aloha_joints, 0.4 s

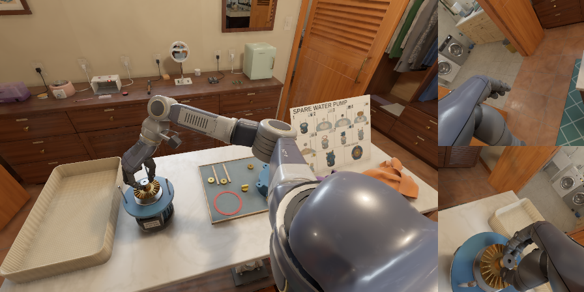R joints 42 79 -79 69 108 -78 -61, 532 -149 185, 0 -1 -100, 9 100 -1, 18, tips 14 29 124, 24 61 126, 6 62 126, -10 40 60, -21 40 55. L joints 95 86 -59 113 76 -90 33, 379 442 317, 1 0 -100, -94 -35 -1, 96, tips 15 12 123, 21 -106 124, 4 -106 125, -13 -107 122, -28 -104 102. Torso joints 644. Base. Head -43 40. Camera 79 -41 661, 57 -53 -63, -68 -73 0
[1.654, 1.506, -1.034, 1.969, 1.325, -1.571, 0.580, 1.00, 0.015, 0.012, 0.123, 0.021, -0.106, 0.124, 0.004, -0.106, 0.125, -0.013, -0.107, 0.122, -0.028, -0.104, 0.102, 0.728, 1.380, -1.376, 1.202, 1.883, -1.356, -1.066, 0.18, 0.014, 0.029, 0.124, 0.024, 0.061, 0.126, 0.006, 0.062, 0.126, -0.010, 0.040, 0.060, -0.021, 0.040, 0.055, 0.644, 0.000, 0.000, 0.000, -0.745, 0.700]

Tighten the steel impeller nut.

[1.652, 1.510, -1.031, 1.964, 1.328, -1.572, 0.579, 1.00, 0.015, 0.012, 0.123, 0.021, -0.106, 0.124, 0.004, -0.106, 0.125, -0.013, -0.107, 0.122, -0.028, -0.104, 0.102, 0.898, 1.443, -1.525, 1.587, 1.504, -0.974, -0.078, 0.03, 0.016, 0.041, 0.121, 0.023, 0.054, 0.124, 0.006, 0.055, 0.123, -0.010, 0.041, 0.057, -0.021, 0.041, 0.052, 0.642, 0.000, 0.000, 0.000, -0.745, 0.700]
